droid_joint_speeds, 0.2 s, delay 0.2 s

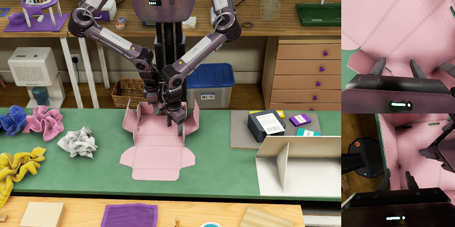R joints 80 18 -119 98 -52 -12 77, 377 -20 35, 1 13 -99, 100 0 1, 41. L joints 75 13 -113 71 -61 -6 100, 481 62 15, 0 0 -100, -76 -65 0, 68. Torso joints 820. Base. Camera 1765 204 1203, -76 -9 -65, -8 100 -5

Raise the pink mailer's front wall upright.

[0.00, -0.01, -0.03, -0.01, 0.03, 0.00, 0.00, 0.63, 0.01, 0.00, 0.00, 0.01, -0.01, 0.00, 0.00, 0.38, -0.003, 0.000, 0.000, 0.00]
